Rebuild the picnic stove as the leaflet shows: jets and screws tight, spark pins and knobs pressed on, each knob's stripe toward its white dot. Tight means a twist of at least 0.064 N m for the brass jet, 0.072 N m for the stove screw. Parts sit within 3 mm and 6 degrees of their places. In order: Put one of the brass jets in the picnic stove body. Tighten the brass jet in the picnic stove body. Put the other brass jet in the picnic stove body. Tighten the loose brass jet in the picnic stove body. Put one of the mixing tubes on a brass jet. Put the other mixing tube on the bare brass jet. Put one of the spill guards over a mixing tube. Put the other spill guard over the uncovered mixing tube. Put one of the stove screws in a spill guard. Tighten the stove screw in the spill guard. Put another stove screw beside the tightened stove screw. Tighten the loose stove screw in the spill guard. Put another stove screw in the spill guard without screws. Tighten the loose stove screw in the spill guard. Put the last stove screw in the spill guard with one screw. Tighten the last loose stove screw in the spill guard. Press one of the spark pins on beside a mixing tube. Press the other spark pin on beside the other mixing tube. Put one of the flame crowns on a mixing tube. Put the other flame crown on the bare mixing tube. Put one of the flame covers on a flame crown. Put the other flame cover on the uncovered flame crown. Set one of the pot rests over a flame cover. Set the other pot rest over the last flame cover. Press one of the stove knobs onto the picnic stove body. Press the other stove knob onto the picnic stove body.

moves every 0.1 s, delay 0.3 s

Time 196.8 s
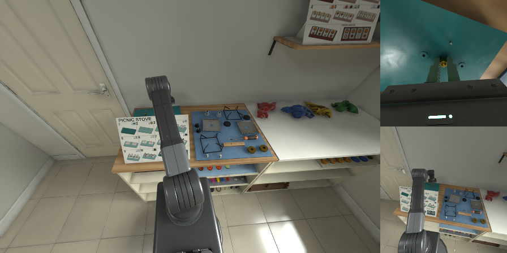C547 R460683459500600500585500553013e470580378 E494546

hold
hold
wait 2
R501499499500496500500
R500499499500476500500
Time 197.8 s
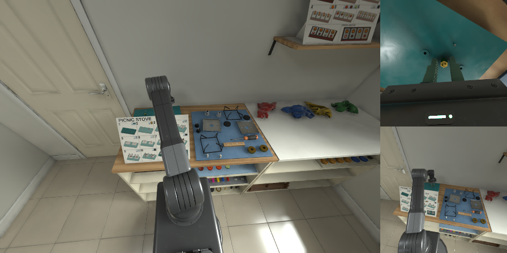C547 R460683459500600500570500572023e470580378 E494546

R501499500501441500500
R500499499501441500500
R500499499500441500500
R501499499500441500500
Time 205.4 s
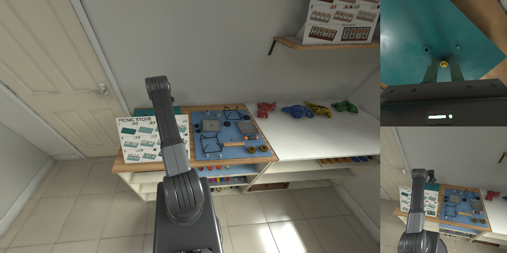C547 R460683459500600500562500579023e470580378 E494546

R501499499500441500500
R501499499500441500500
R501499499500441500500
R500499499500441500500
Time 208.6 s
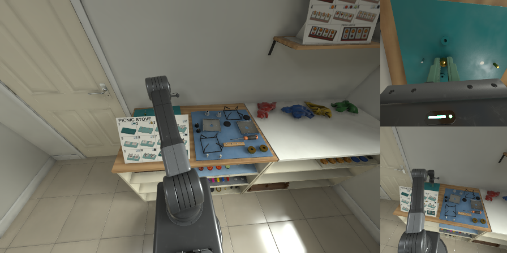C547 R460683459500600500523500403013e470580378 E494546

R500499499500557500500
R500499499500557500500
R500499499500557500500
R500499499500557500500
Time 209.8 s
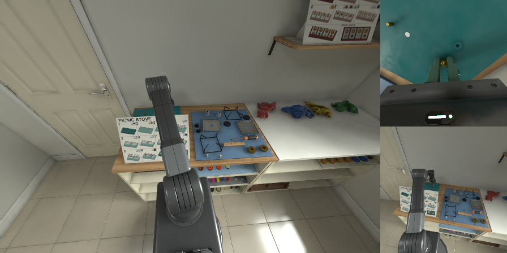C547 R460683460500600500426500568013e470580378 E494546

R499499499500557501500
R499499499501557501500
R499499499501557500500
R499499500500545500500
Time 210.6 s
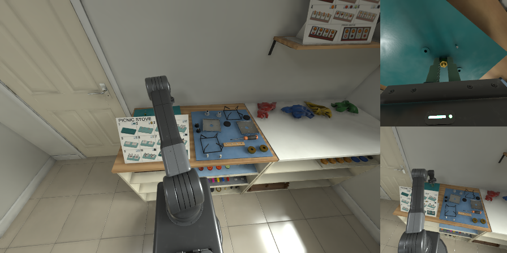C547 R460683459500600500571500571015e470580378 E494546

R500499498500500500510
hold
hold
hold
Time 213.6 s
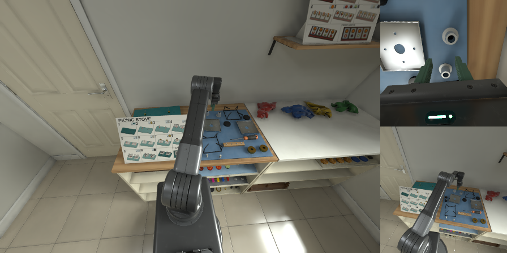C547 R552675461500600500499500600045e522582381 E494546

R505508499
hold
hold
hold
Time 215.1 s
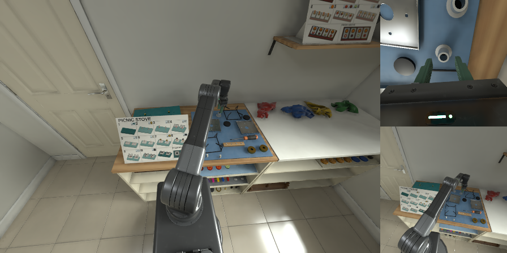C547 R569680461500600500483500599045e529592383 E494546

R499514499
R499511499
R499506499
hold
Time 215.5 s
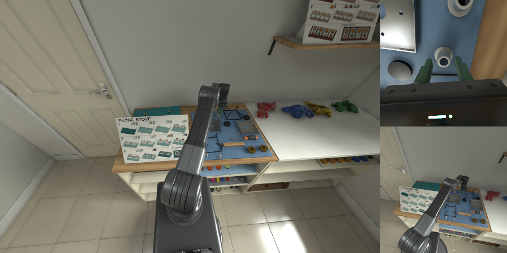C547 R569687461500600500483500598045e529595384 E494546

hold
R499499499500500500460
R499499499500500500460
R499499499500500500460
hold
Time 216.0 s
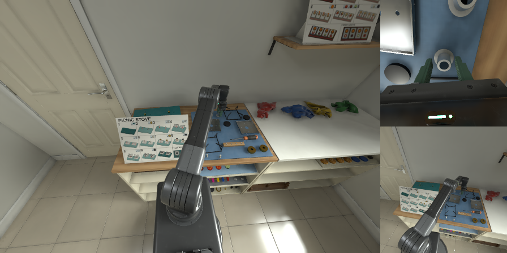C547 R569690461500600500483500598045e530597384 E494546

R499499499500500500469
hold
hold
hold
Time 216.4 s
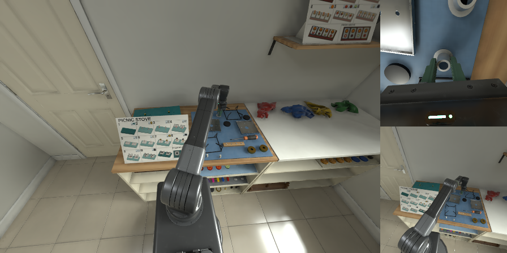C547 R569690461500600500483500598027e530597384 E494546

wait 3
R500490499
R498479499
R492467499500498500500
R482463498500495500500
R466470498500491500500
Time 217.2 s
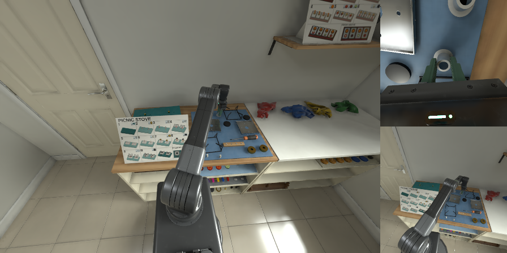C547 R569688461500600500483500598027e530596384 E494546

R452482498500488500500
R445492499500486499500
R445495499500485500500
R445495498500485500500
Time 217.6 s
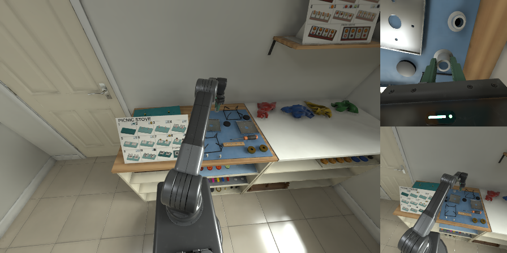C547 R559675461500600500473500596027e525585382 E494546

R445495498500485500500
R444495498500485500500
R445496498500485500500
R445496499500485500500
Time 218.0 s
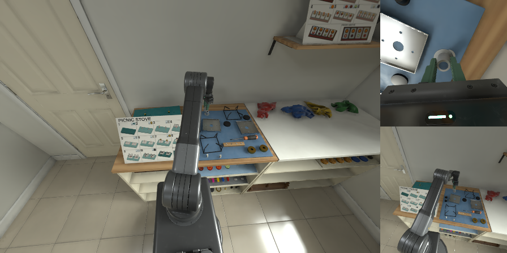C547 R536673461501600501453500588027e512576380 E494546

R445496499499485501500
R445495499500485501500
R445495498500485500500
R445496498500485500500
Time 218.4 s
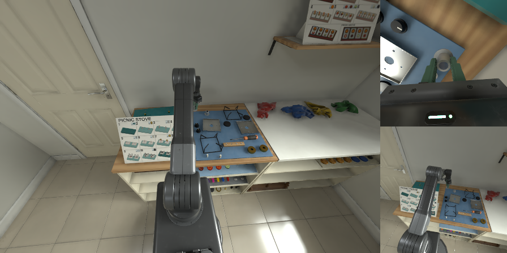C547 R516672460501600501437500577027e499571379 E494546

R446496498500486500500
R446496498500486500500
R446496499500485500500
R448499499500486500500
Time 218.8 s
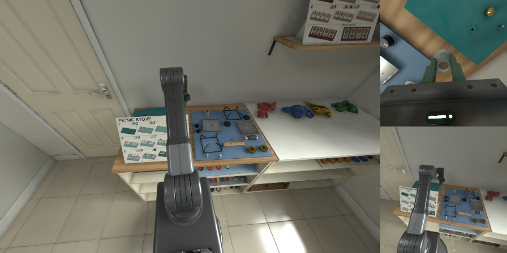C547 R492670460501600500421500561027e487570377 E494546

R454503498500487501500
R469508499500491501500
R485512499500496500500
R495508499
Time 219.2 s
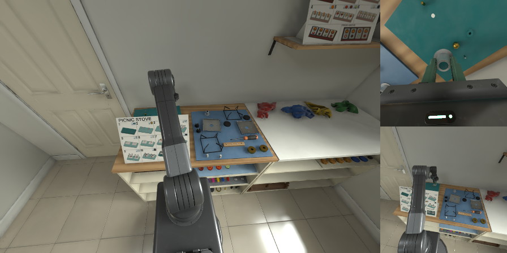C547 R467670460501600500409501541027e475572376 E494546

hold
hold
hold
hold
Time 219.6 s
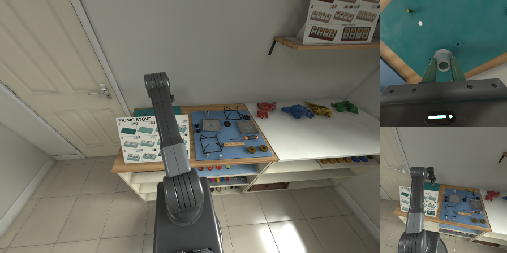C547 R460674460501600500406501535027e470575376 E494546

hold
R502499499
hold
R502499500
hold
R501499499500499500500
hold
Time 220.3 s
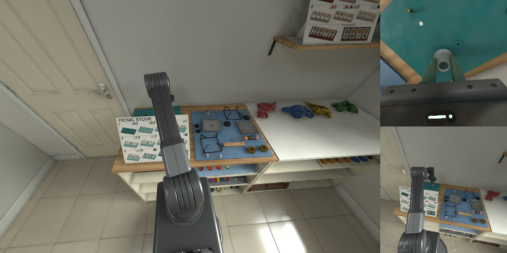C547 R461673460501600500407501536027e470575376 E494546

R500500499
R499503499500500501500
R499504498
R500504498
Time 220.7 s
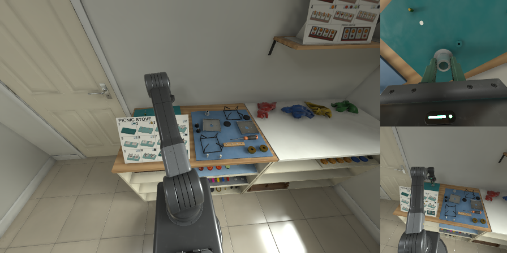C547 R461673460501600500406501535027e470575376 E494546

R500504498
R500505499
R501505499
R501504499
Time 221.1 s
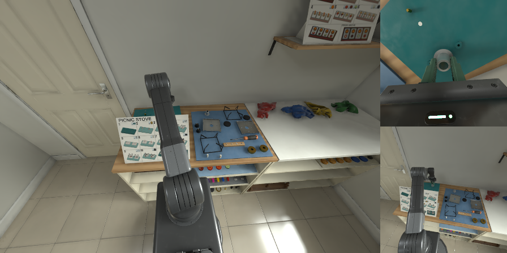C547 R460675459500600500406500535027e470576376 E494546

R501504499
R500504500
R500504500
R500504499
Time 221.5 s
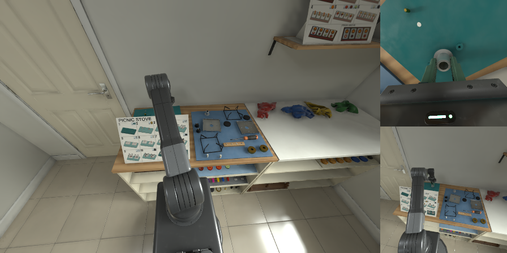C547 R460678459500600500406500535027e470577377 E494546

R501503498
hold
R501501499500499500500
hold
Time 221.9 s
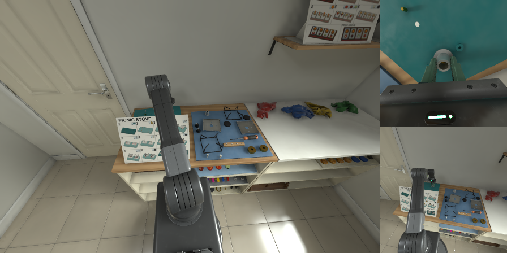C547 R460680460500600500406500535027e470578377 E494546

hold
R501499499
hold
hold
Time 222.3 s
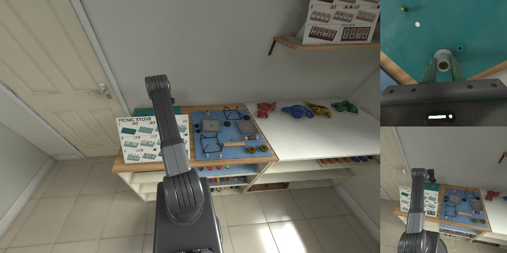C547 R460680460500600500406500534027e470578377 E494546

R500499499
R500499499500500500514
R500499499500500500512
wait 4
R501496499
R501488499
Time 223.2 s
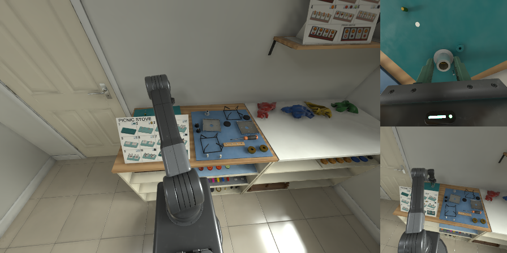C547 R460680459500600500406500534040e470578377 E494546

R505479499
R513473500
R526476501500499500507
R540487502500497500500
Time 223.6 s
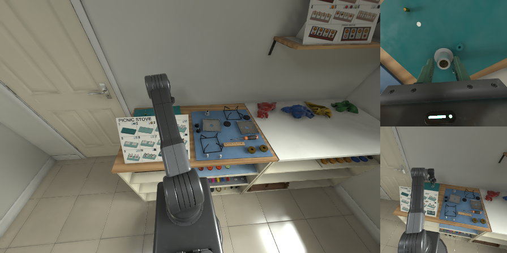C547 R460678459500600500406500534039e470577377 E494546

R550498503500497500500
R553503504500497500500
R553503504500497500500
R553503503500497500500
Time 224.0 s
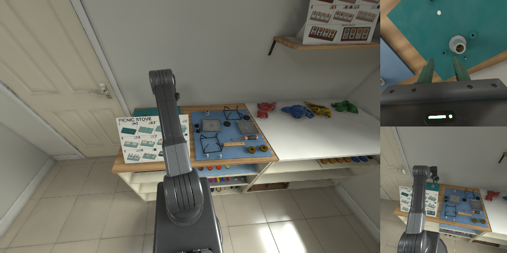C547 R473669461500600500405500531045e476572376 E494546

R553504503500497500500
R553504504501497500500
R553504504500497500500
R552503503500497499500
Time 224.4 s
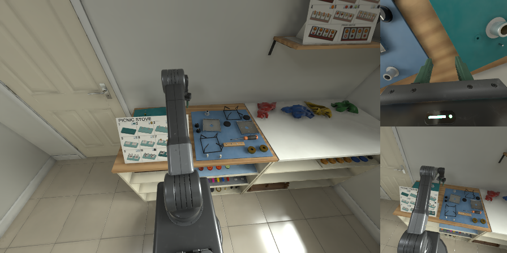C547 R493671462500600500404500528046e488572378 E494546

R552503503500497499500
R552503503500497500500
R551505503500497500500
R547508503501497499500
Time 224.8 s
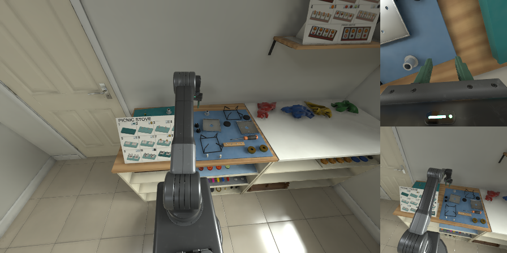C547 R518673465500600500403500523046e500576381 E494546

R538510502501497499500
R524513501
R511512500
R502506500500500500500
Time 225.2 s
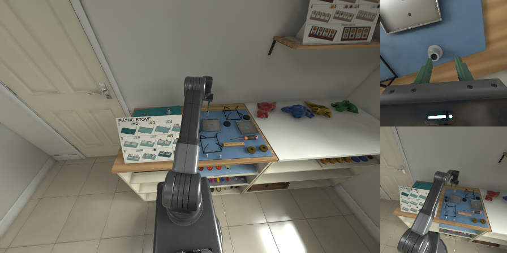C547 R539676466500600500402500518046e511583383 E494546

hold
hold
hold
hold
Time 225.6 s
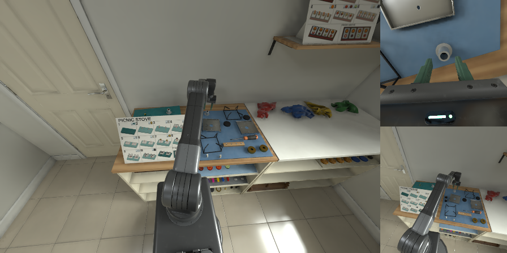C547 R544680467500600500402499517046e515588385 E494546

hold
R498499499
hold
R498499498
hold
R499499499
R499501499
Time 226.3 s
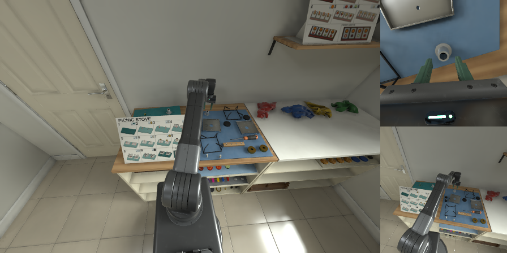C547 R544680467500600500402500517046e515588385 E494546

R499507498
R499513498
R500516498500501499500
R500515499
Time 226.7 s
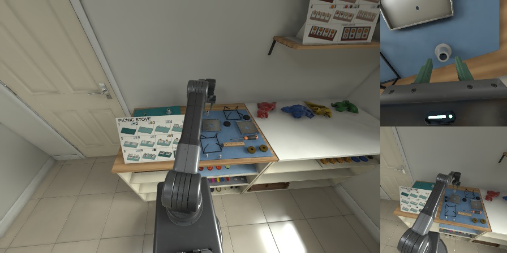C547 R543681467500600500402500517046e515588385 E494546

R499513499
R499510499
R499505498
hold
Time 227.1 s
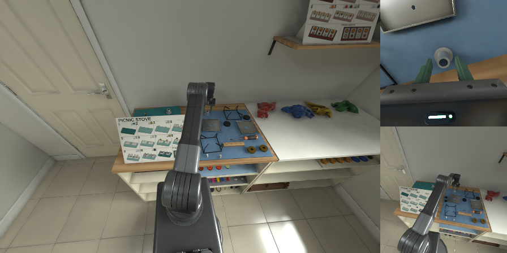C547 R543687466500600500402500518046e515591386 E494546

hold
R500499500500500500460
R500499500500500500460
R499499499500500500460
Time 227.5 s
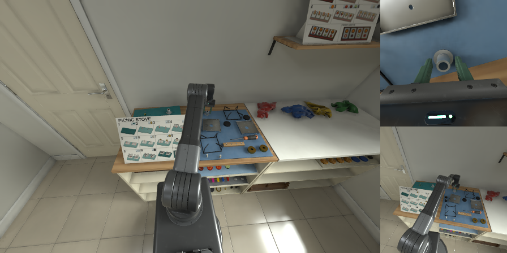C547 R543690466500600500402500518046e515593386 E494546

hold
R499499498500500500460
R500499499500500500490
R500499499500500500490
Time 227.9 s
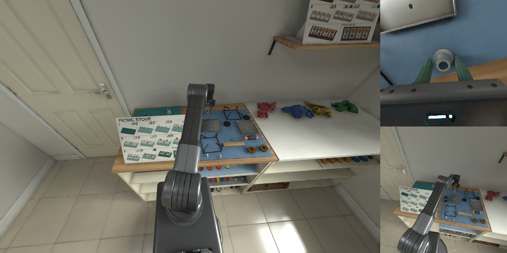C547 R543690466500600500402500518034e515593386 E494546

R499499499500500500490
hold
hold
hold
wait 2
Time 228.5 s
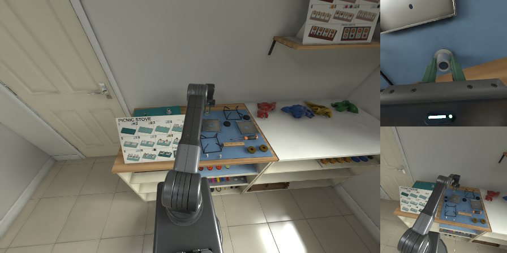C547 R543690466500600500402500518027e515593386 E494546

R499490499
R497481497
R483476491501499500500
R467479484500498500500
R456481479500498500500
R452486476500498500500
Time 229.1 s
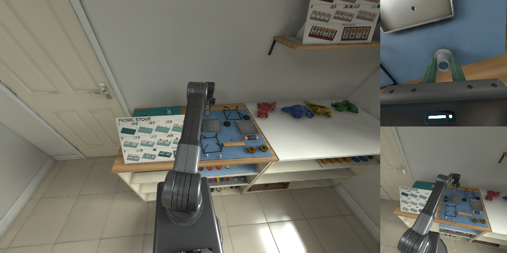C547 R542685466500600500402500518027e515590385 E494546

R451488475500498500500
R450488476
R450488477500498500500
R450488477
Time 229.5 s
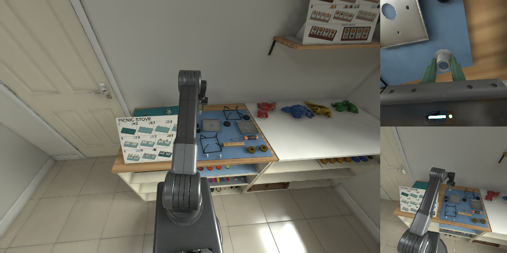C547 R524678457500600501401500515027e506574380 E494546

R450489478499498501500
R450489480499498501500
R448491484500498500500
R447491487500498500500
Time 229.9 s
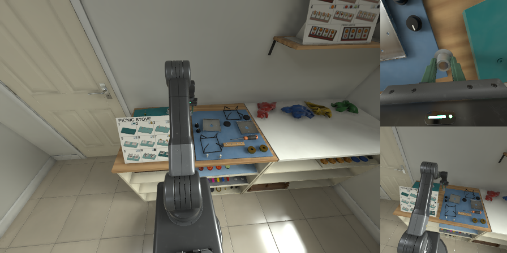C547 R503674447501600501401500513027e494562373 E494546

R446493491500498500500
R446494495500498501500
R445496499500498501500
R445496502500498500500
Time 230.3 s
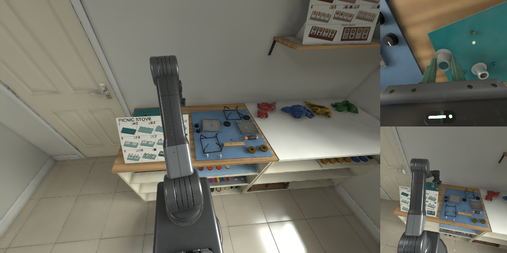C547 R483670442501600500400501510027e482556367 E494546

R446497505500498500500
R447498508500498500500
R447500510500497501500
R446499511
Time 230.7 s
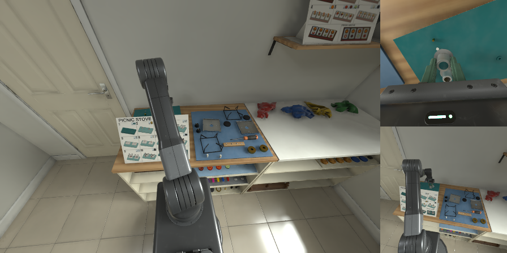C547 R457668441501600500400501507027e470558365 E494546

R447499511501498501500
R447499510501498500500
R450502510500498500500
R456506509
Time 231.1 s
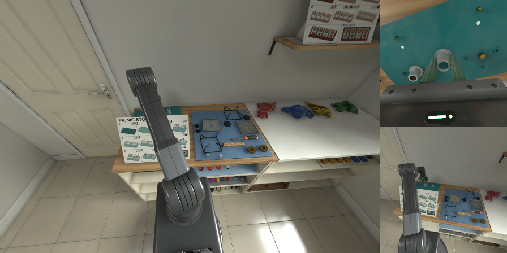C547 R437668445500600500400500504027e459566366 E494546

R471511506500499501500
R485512503
R495507501
hold
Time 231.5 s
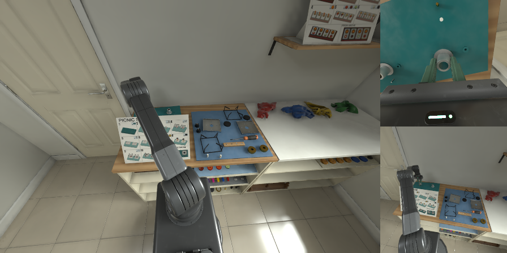C547 R414670450501600500400501501027e448581368 E494546

hold
hold
hold
hold
R502499499
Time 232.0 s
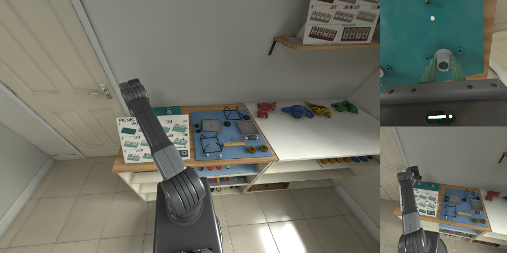C547 R411673451500600500400500500027e445586369 E494546

R503499499
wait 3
R502500499
R501502500
R501503500
R501504500
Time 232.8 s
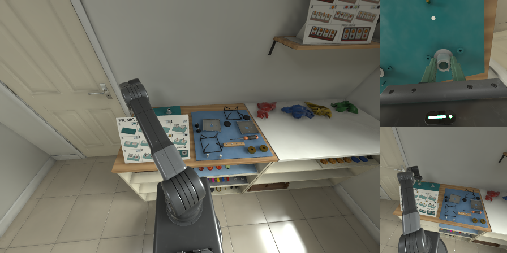C547 R412673451500600500400500501027e445586369 E494546

R501503500
R501504500
R501504499
R501504499
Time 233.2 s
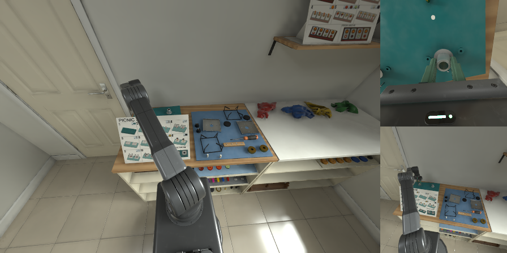C547 R412675451500600500400500500027e445587369 E494546

R501504499
R501504499
R501504499
R501504499
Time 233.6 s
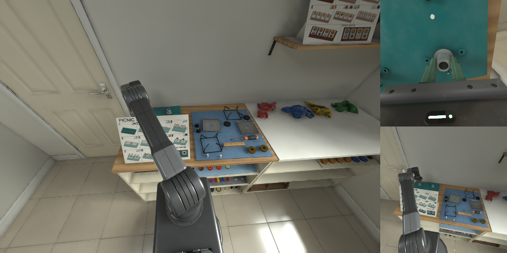C547 R412677451500600500400500501027e445588370 E494546

R501503499
hold
hold
R501500499500500500514
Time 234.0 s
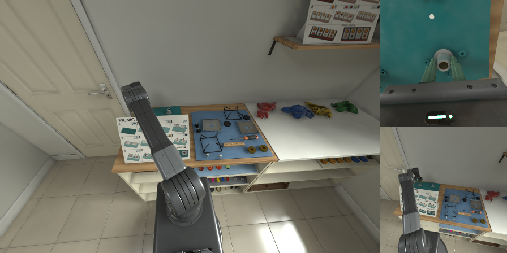C547 R412680451500600500400500500027e445590370 E494546

R501500499500500500512
hold
hold
R501494499
R501484499
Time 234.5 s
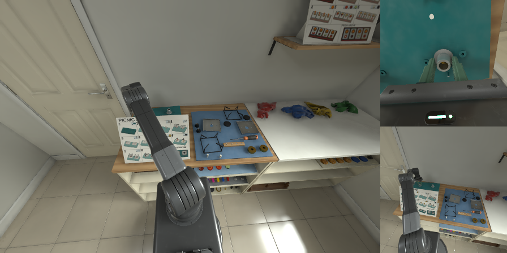C547 R411680451500600500400500500040e445590370 E494546

R507476498
R518472496
R532476494500499500479
R545487493
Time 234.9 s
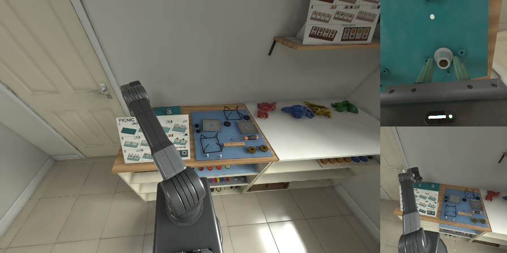C547 R412676451500600500400500500039e445589370 E494546

R553497492
R556501491
R556501491
R555501491500499500500
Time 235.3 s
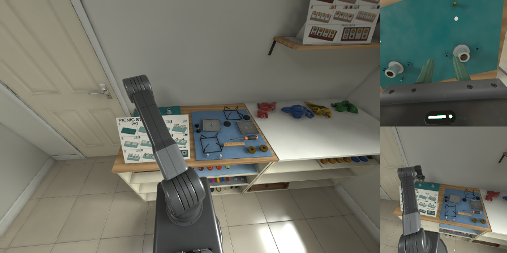C547 R423669450500600500400500499039e452575368 E494546

R555501491
R556501491
R556501491
R555501491500499499500
